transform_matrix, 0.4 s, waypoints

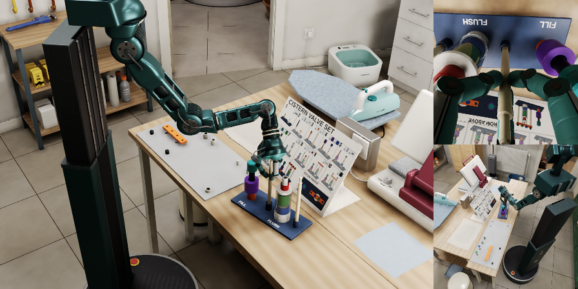R 543 25 177, -1 0 -100, -43 90 0, 9, tips 0 -13 152, 10 6 152, -12 7 151. Base. Camera 620 -1556 1431, -14 80 -58, 99 16 -1
matrix: -0.904 -0.427 -0.007 0.543 -0.427 0.904 -0.005 0.025 0.009 -0.001 -1.000 0.177; gripper: 0.009; thumb: 0.000 -0.013 0.152; index: 0.010 0.006 0.152; middle: -0.012 0.007 0.151
base: 0.000 0.000 0.000

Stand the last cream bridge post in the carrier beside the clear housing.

matrix: -0.904 -0.427 -0.009 0.543 -0.427 0.904 -0.005 0.025 0.010 -0.001 -1.000 0.176; gripper: 0.017; thumb: 0.000 -0.017 0.152; index: 0.014 0.008 0.152; middle: -0.016 0.010 0.151
